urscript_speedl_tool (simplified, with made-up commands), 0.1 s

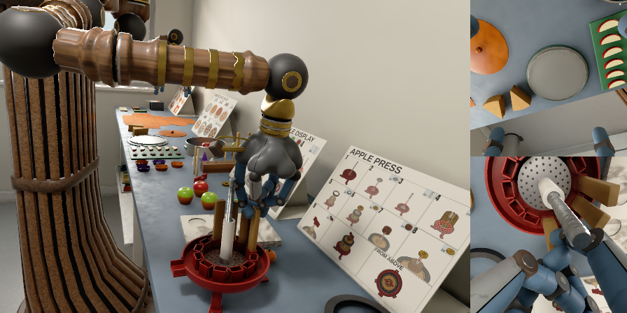R 76 300 628, -5 99 12, 47 -8 88, 0, tips 0 34 119, 17 -2 181, -2 18 181, 18 0 147. L -320 192 1823, 0 100 0, 72 0 -69, 195, tips 0 110 179, 110 0 179, 0 -110 179, -110 0 179. Base. Camera 479, 3 28 96, 100 -9 0

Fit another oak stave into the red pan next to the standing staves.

right: speedl(in_tool([-0.004, -0.001, 0.016, 0.00, 0.00, 0.00]), a=5)
right: rq_move(255)
right: set_thumb([0.000, 0.000, 0.000])
right: set_index([0.000, 0.000, 0.000])
right: set_middle([0.000, 0.000, 0.000])
right: set_ring([0.000, 0.000, 0.000])
left: speedl(in_tool([0.000, 0.000, 0.000, 0.00, 0.00, 0.00]), a=5)
left: rq_move(0)
left: set_thumb([0.000, 0.000, 0.000])
left: set_index([0.000, 0.000, 0.000])
left: set_middle([0.000, 0.000, 0.000])
left: set_ring([0.000, 0.000, 0.000])
set_base([0.000, 0.000, 0.00])
